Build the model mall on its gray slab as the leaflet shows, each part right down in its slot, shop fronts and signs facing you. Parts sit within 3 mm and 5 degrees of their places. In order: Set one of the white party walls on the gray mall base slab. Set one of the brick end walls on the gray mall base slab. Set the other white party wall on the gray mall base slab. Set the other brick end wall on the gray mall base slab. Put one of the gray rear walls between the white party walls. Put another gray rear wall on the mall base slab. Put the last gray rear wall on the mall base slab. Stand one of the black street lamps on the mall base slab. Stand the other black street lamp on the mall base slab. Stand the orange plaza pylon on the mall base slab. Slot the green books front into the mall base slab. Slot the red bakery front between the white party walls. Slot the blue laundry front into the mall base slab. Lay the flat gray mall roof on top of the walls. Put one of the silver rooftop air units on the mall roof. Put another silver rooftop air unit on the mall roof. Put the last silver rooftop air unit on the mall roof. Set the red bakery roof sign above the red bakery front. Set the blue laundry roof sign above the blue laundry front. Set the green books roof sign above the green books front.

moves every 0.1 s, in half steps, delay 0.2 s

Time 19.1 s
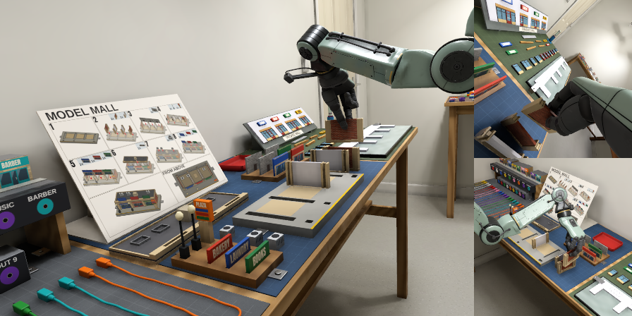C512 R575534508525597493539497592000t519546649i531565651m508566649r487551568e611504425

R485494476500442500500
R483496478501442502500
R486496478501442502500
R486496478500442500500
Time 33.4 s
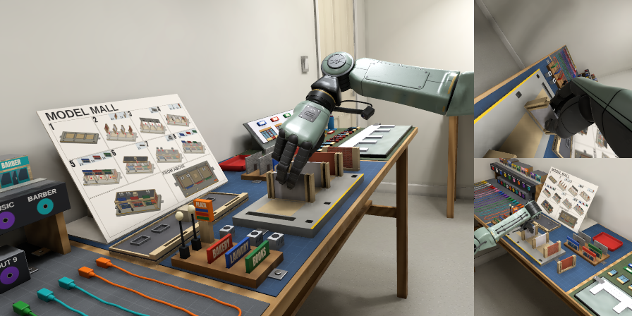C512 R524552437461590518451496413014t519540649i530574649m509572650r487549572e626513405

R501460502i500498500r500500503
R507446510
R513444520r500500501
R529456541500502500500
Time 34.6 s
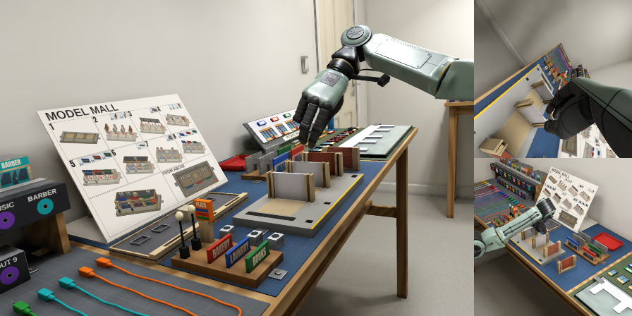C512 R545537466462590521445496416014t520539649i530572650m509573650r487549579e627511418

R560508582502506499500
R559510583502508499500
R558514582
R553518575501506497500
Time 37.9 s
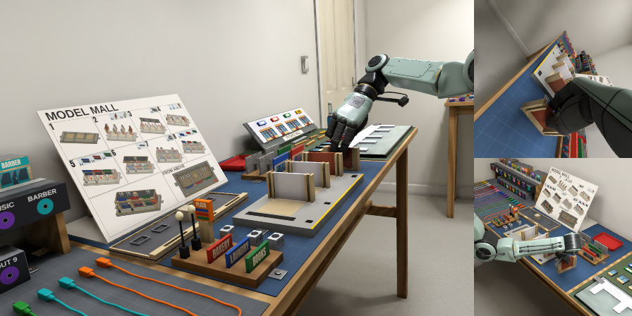C512 R571555502465590525438498422000t520547649i531567650m508566650r487549576e632506434

Rr500500497
Rr500501497
hold
R500496500i498494497r500501497
R499480498
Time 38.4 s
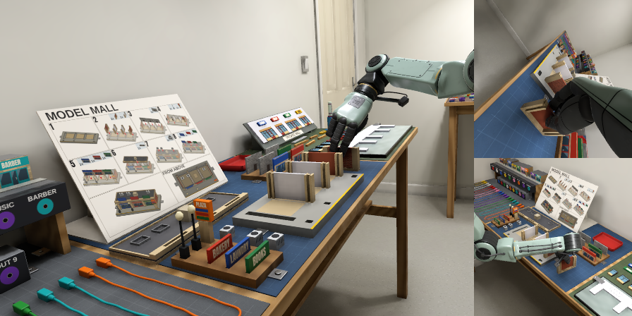C512 R571554502465590525438498422000t520547649i531566650m508566650r487549572e632506434

R496460493m500493497r500501497
R487444480
R476434466498498501500
R462434448r500501499
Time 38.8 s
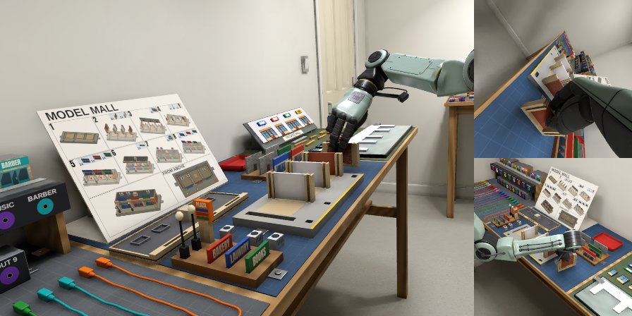C512 R570548501465590525438498422000t519547649i530567650m508566650r487550569e632506433

R453440435498498501500
R449446426
R448452424498496501500
R446466420
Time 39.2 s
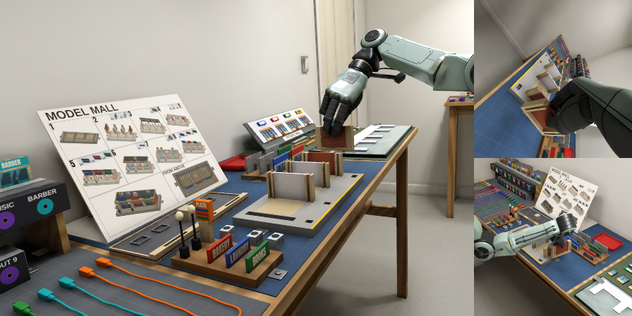C512 R561535489465590524439497421000t519547649i530567650m508566650r487551567e629508427

R442480418498496501500
R440488415498496501500
R439494413498496501500
R440498415
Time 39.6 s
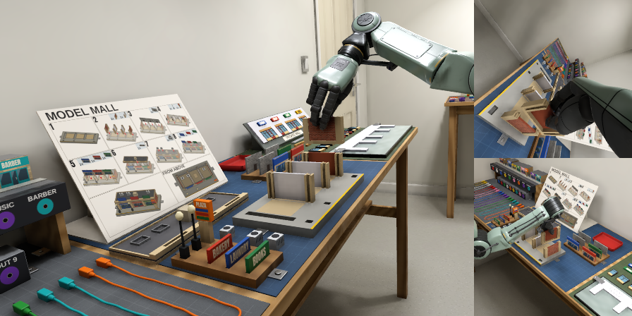C512 R549528471464591523441497419000t519547649i530567650m508566650r487551567e626510419

R442500414499496503500
R441502412498496504500
R439504413497496502500
R439506413
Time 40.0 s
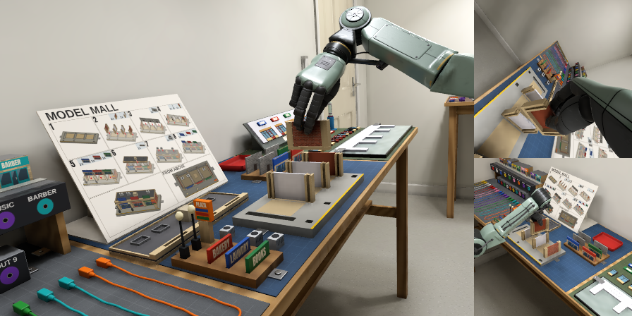C512 R536527452464590522443497418000t519547649i530567650m508566650r487551567e624512411

R440508415499496503500
R444516417
R446528423498498501500
R452548433498498501500
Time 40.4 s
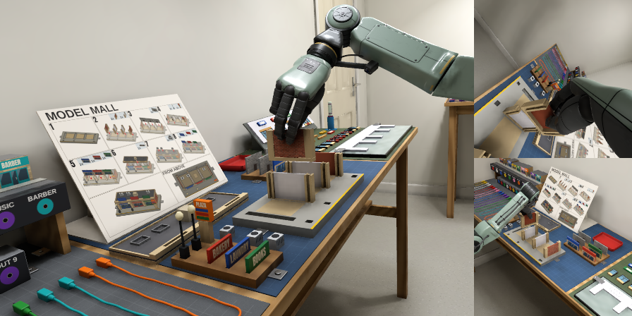C512 R522529433463590521445496417000t519547649i530567650m508566650r487551567e622512405

R460562442499496503500
R469562456
R478550469
R489532483
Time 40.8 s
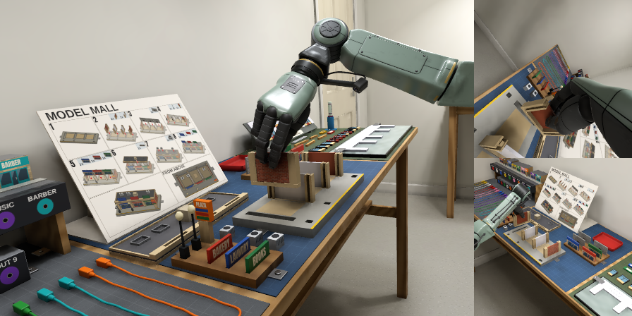C512 R512540418462591519446496416000t519547649i530567650m508566650r487551567e621513401

R497518495498500501500
hold
R499502503
hold
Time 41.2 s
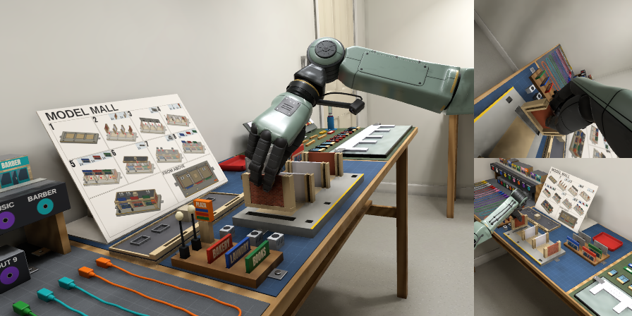C512 R510546415462591519446495416000t519547649i530567650m508566650r487551567e622513400

hold
hold
R500500500503496501500
R502500499506492501500
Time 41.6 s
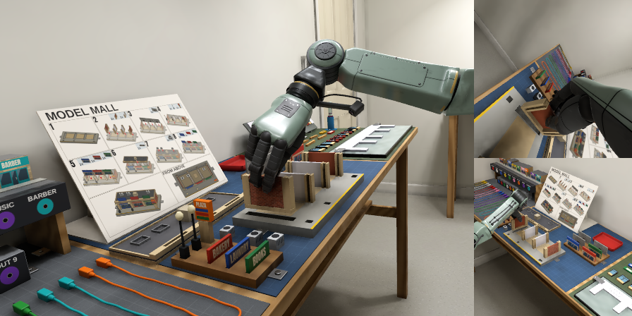C512 R510546415462590519446495416000t519547649i530567650m508566650r487551567e622513400

R502500499504494500500t500513496
R500502500503496498500
R500508500
R500514500
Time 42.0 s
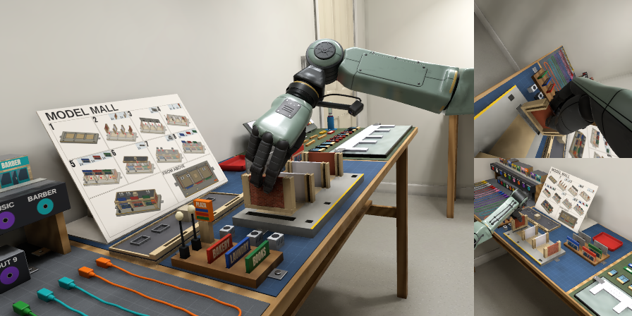C512 R510547415461590520450498413000t519547649i530567650m508566650r487551567e621513400

R502518499
R500516500
R500516500
R500514500
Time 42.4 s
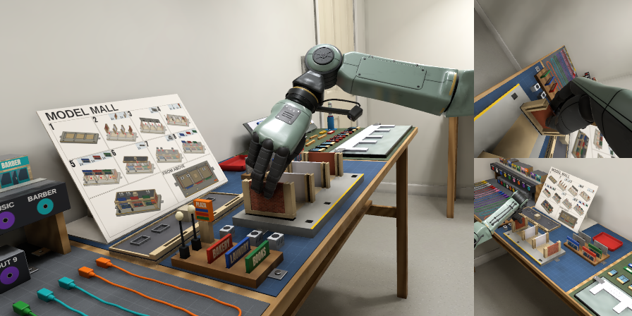C512 R510550415461590520450498413000t519547649i530567650m508566650r487551567e621513400

hold
R500502500
hold
hold
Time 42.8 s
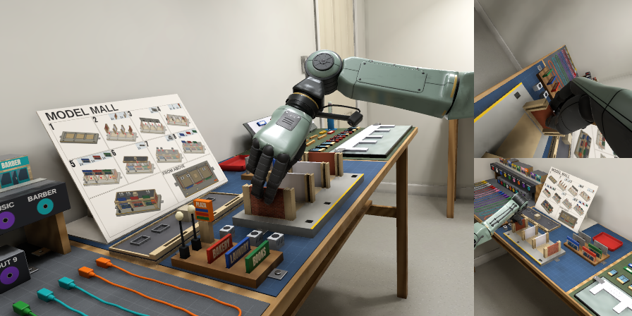C512 R510552415461590520450498413002t519546649i530567650m508566651r487551567e622513400

Rt500507498i500497499m500496498
Rt501500500i500499500m500499500
Rt500499500i500501500m500501500
hold
Rt500499500i500501500m500501500
Ri500501500m500501500
Rt500495500i500505500m500506500r500500501
Rt500494499i500506500m500506499r500498506
Rt500495499r500497508
Rt500498500i500502500m500501500r500497508
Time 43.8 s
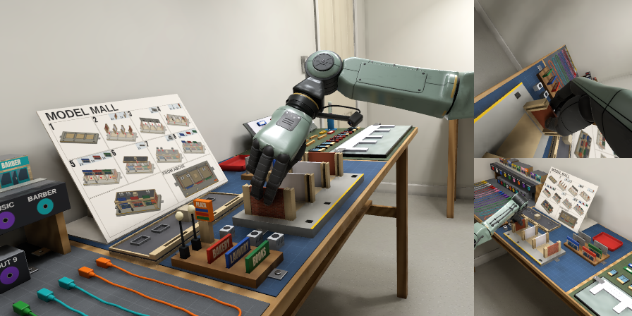C512 R510552415461590520450498413012t519541649i530572650m508572650r487551569e622513400

R500488500i500499500r500499506
R500468500r500500504
R500450507500502500500t500501500i501500500r500500503
R499442517500508500500i500499500m500499500
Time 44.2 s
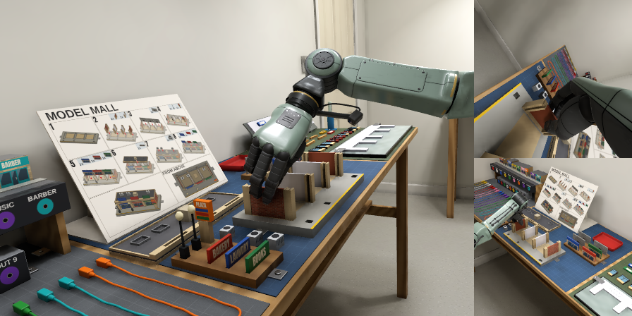C512 R510549415461590520450498413015t519539649i530573650m508573650r487548578e621513400

R499448539499520498500i500499500
R497464566498532497500
R495480589495542496500
R494488601495550496500
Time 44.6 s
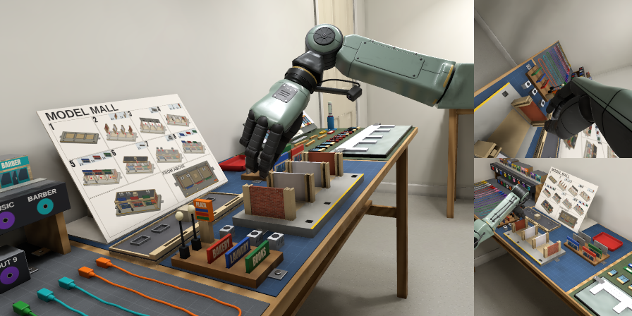C512 R510538427467591525435497424014t519540649i530572650m508572650r487548580e619512403

R495494606495552496500
R496496608496552498500
R494498609496552498500
R494500609496554498500
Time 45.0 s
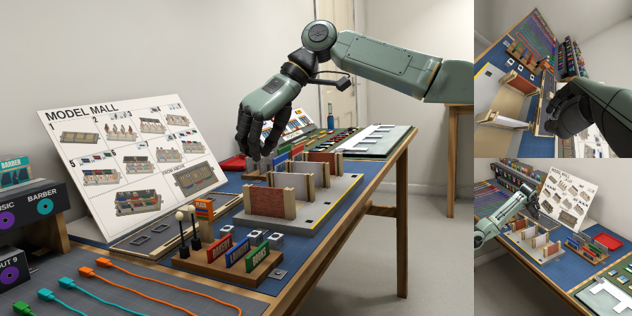C512 R509537447479593531413497451014t519540649i530572650m508572650r487548580e616510408

R495502610496554500500
R495506610496552500500
R494508609496552500500
R494508609496554500500
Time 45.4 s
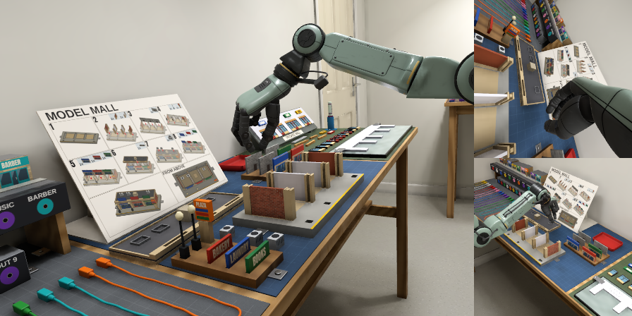C512 R509537472493594532401496489013t519540649i530572650m508572650r487548580e610507415

R495512610497552502500
R495514610497552502500
R496516605497550502500
R497518595499546503500
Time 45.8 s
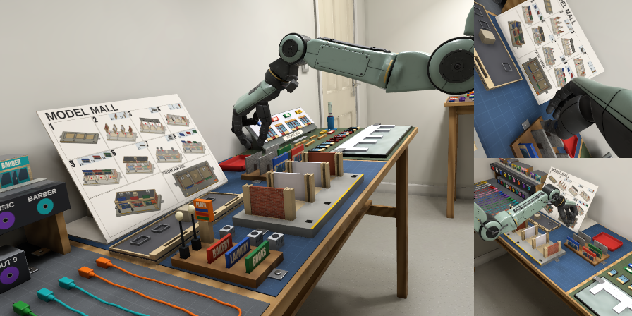C512 R508540496505596528404496529013t519540649i530572650m508572650r487548580e603500424

R497520573499536503500
R498520544501522502500
R499516520501510502500
R499510506
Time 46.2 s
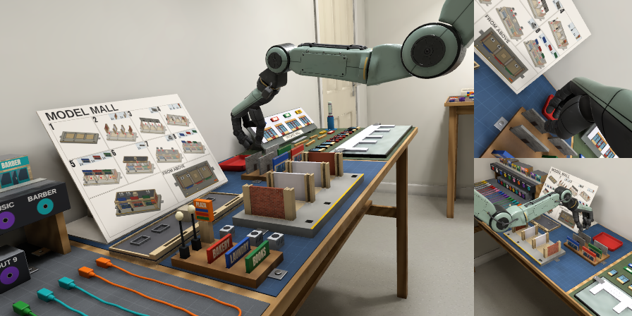C512 R508544512510597524416496554013t519540649i530572650m508572650r487548580e596493431

hold
hold
R502510499
R502522499
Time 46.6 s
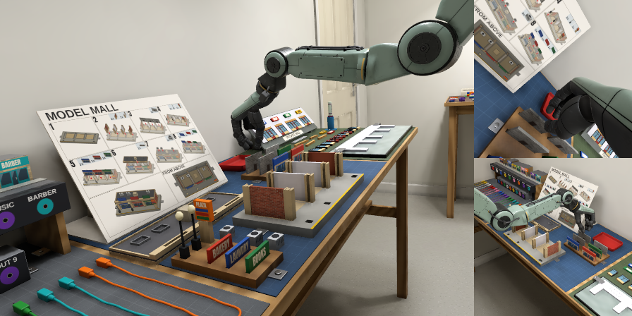C512 R508545513510597524416495555013t519540649i530572650m508572650r487548580e596493432

R500534500
R500538500500502500500
R500534500
R500526500
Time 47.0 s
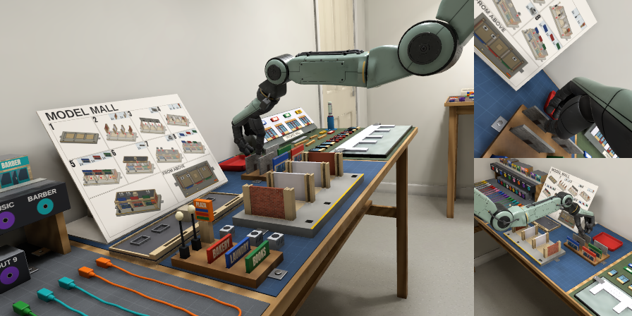C512 R508552513510597524417495555013t519540649i530572650m508572650r487548580e596493432

R500514500
hold
hold
Rt500503500i500499500m500498500
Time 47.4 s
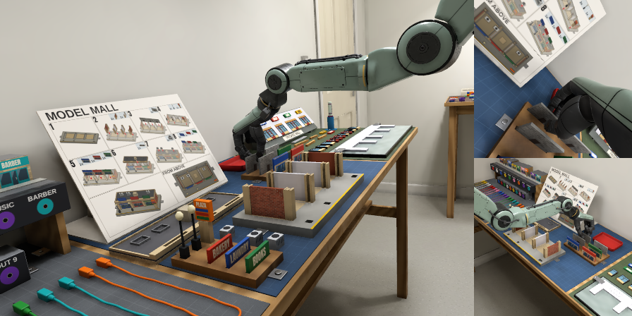C512 R508555513510597524417495555013t519540649i530572650m508572650r487548580e596492432

Rt500506500i500495500m500494500
Rt500506500
Rt500506500i500495500m500494500
Rt500506500i500495500m500494500
Rt500501499i500495500m500499499
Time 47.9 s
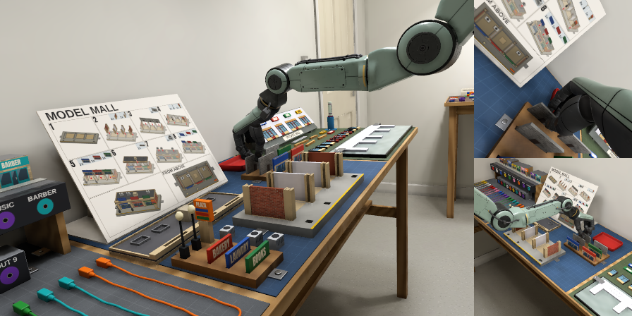C512 R508555513510597524417495555003t519545649i530568650m508567651r487548580e596493432

Rt500505498i500499499m500497498
Rt501511496i499498498m499495497r500501498
Rt502516495i499497498m499493497r500500496
Rt502516495i499494498
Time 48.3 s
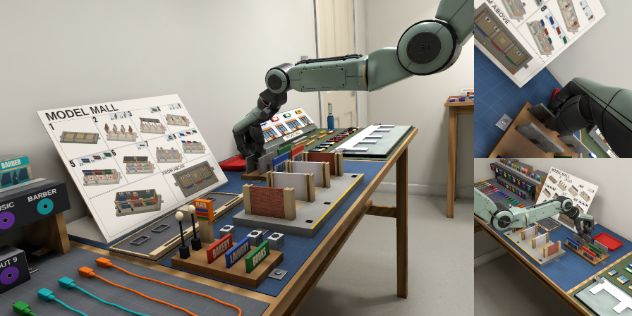C512 R508555513510597524417495555001t519546649i531566650m508566650r487549579e596493432

Rm500492496r500500496
Rt502514495r500500497
Rr500500497
Rr500501497
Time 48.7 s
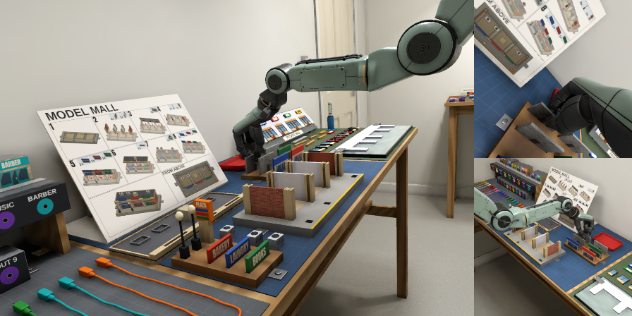C512 R508555513510597524417495555000t520547649i531566650m509566650r487548574e596493432

hold
R500496500r500501497
R500480500
R501460497r500501497
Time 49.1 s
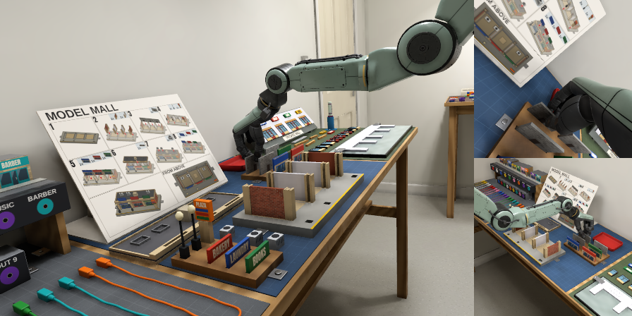C512 R508555513510597524417495555000t520547649i531566650m509566650r487549571e596493432

R503440486
R506428472
R510430453r500502499
R514440434500498500500
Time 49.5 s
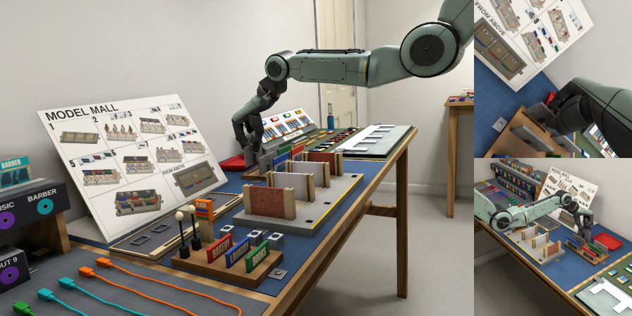C512 R509543510510597524417495555000t520547649i531566650m509566650r487550568e597495430

R518458417
R521470408502500499500
R522482402
R521490400500500500500
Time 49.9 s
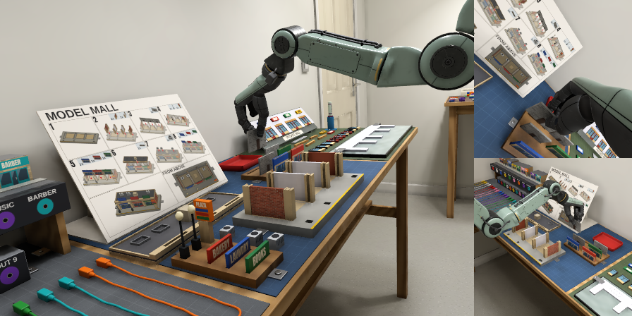C512 R512533493509596525416494555000t520547649i531566650m509566650r487552567e603502420

R520494399
R522498398
R523502399500498500500
R522504405
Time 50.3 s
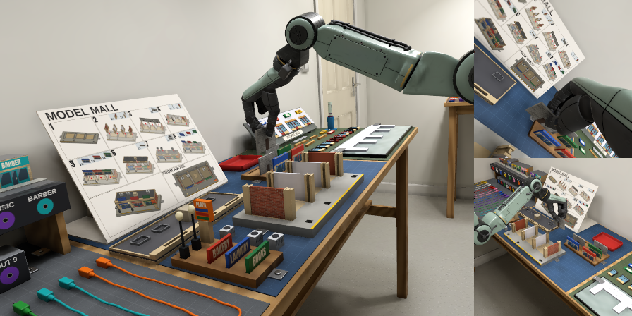C512 R517531472508596526417493555000t520547649i531566650m509566650r487552567e611509408

R517508423
R512510445
R507512470
R501508490
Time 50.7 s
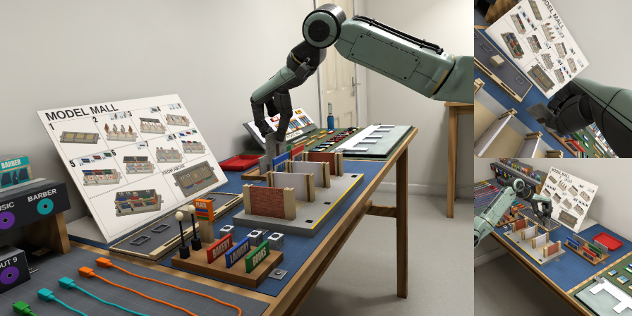C512 R521532455508596526416492554000t520547649i531566650m509566650r487552567e619512400

R499506498
hold
hold
hold
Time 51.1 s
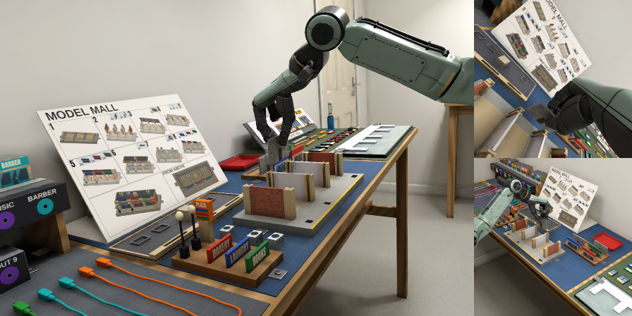C512 R521533453508596526416493554000t520547649i531566650m509566650r487552567e619512399

R501502502497498499500
R499504503495496496500
R499510503
R500514500
R500516500
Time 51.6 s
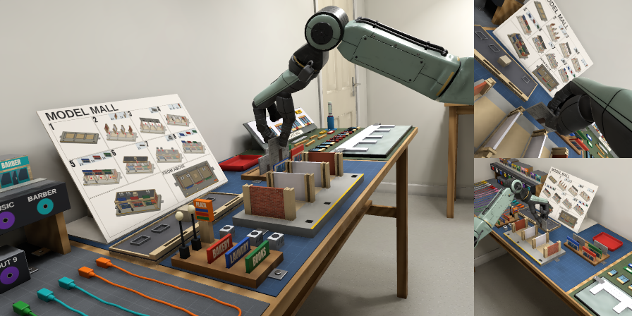C512 R521534454509597524415495552000t520547649i531566650m509566650r487552567e619512400

R500514500
R500516500
R500514500
R500508500
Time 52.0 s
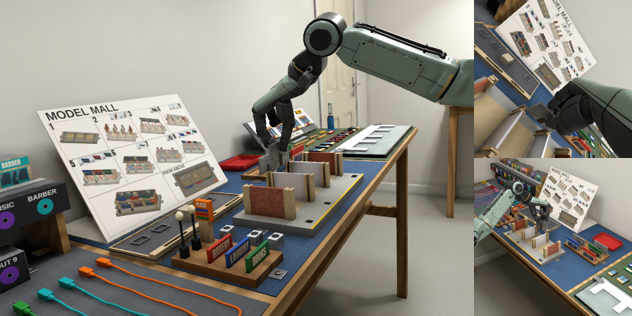C512 R521537454509597524415495552000t520547649i531566650m509566650r487552567e620512400

R502504499
hold
hold
R500510500
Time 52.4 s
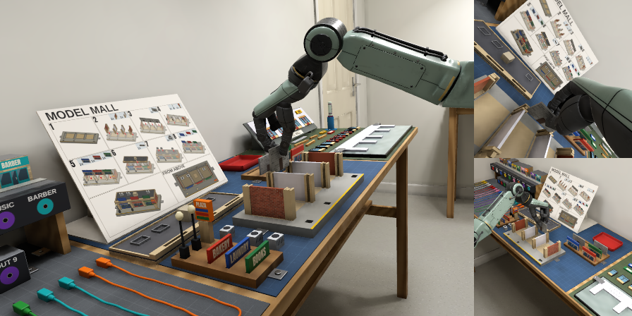C512 R521539454509597524415495552000t520547649i531566650m509566650r487552567e620513400

R500524500
R500536500
R500542500
R500540500
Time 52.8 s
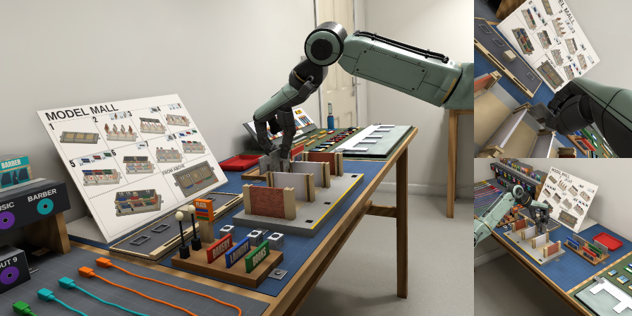C512 R521543454509597524415495552000t520547649i531566650m509566650r487552567e621513399

R500532500
R500522500
R500514500t501510497i499495498m499495498
Rt500503499i500498499m500498499
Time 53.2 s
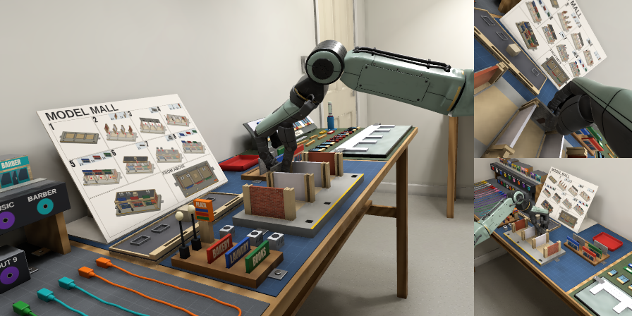C512 R521551454510597524415495552000t520547649i531566650m509566650r487552567e623513399

Rt500499500i500501500m500501500
hold
Ri500501500m500501500
Rt500499500i500501500m500501500
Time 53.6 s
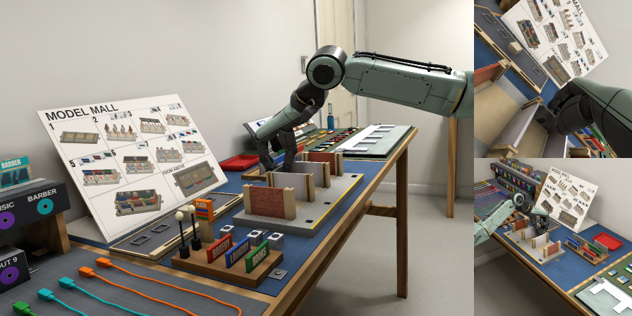C512 R521552454509597524415495552003t520545649i531567650m509567650r487552567e623513398

Rt500497500i500503500m500503500
Rt500494500i500506500m500506500r500498503
Rt500496500i500504500m499505500r500497507
Rm499502500r500497508
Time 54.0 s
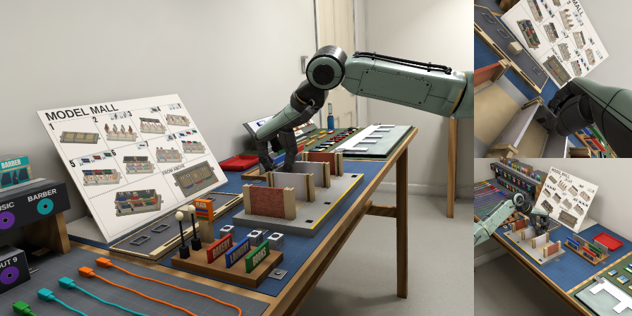C512 R521552454509597524415495552007t519543649i531569650m509569650r487552568e623514398

R500496500r500498507
R500480500r500499505
R499460503
R501450516r500500502
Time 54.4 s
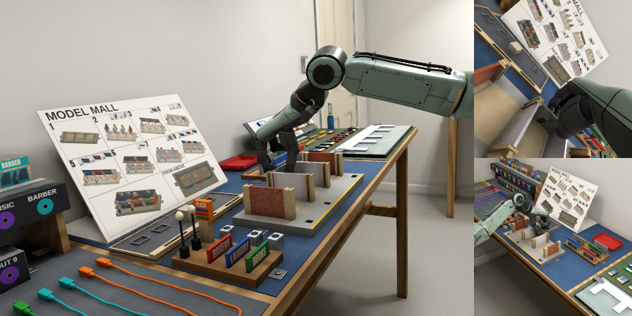C512 R521551454509597524415495552014t519540649i531572650m508572650r487548577e623513399

R501450535
R502462563
R503476586
R503486600
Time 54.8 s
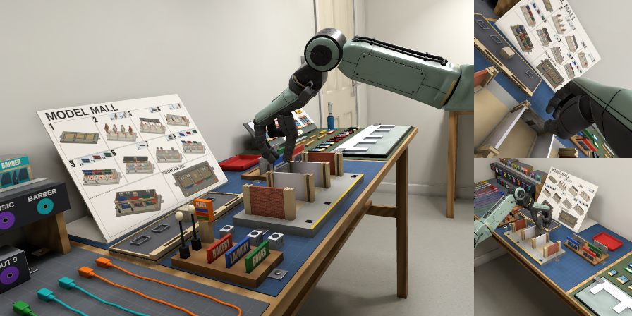C512 R521541459509597524415495552014t519540649i531572650m508572650r487548579e619512402

R504490605500502500500
R505494607
R504496605
R504498605
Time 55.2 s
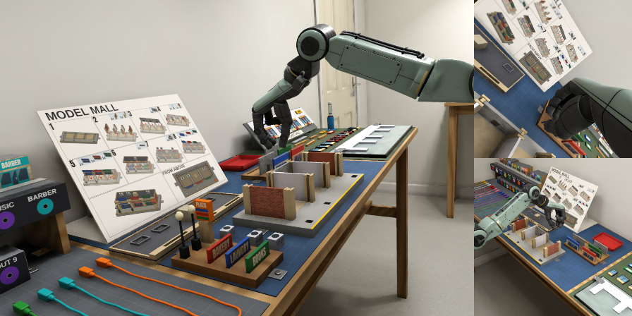C512 R522538481510597523415496553014t519540649i531572650m508572650r487548579e613508413

R504502605503502501500
R504504605
R505506604
R505510604
